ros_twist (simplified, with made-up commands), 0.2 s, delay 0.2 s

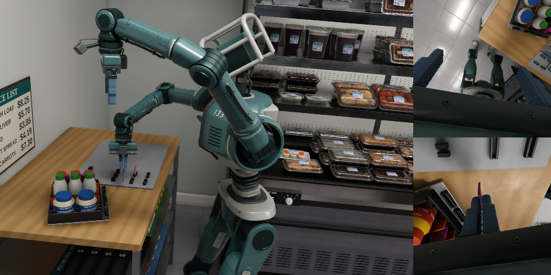R 401 -271 88, 1 17 -99, -99 13 1, 4. L 481 124 520, 0 0 -100, 0 -100 0, 110. Base. Camera 573 1338 850, -29 -89 -35, -96 28 7

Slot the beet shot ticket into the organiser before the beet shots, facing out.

right_twist: {linear: {x: 0.135, y: 0.107, z: -0.006}, angular: {x: 0.05, y: 0.00, z: 0.14}}
right_gripper: {position: 0.000}
left_twist: {linear: {x: 0.000, y: 0.000, z: 0.000}, angular: {x: 0.00, y: 0.00, z: 0.00}}
left_gripper: {position: 0.110}
cmd_vel: {linear: {x: 0.000, y: 0.000}, angular: {z: 0.00}}
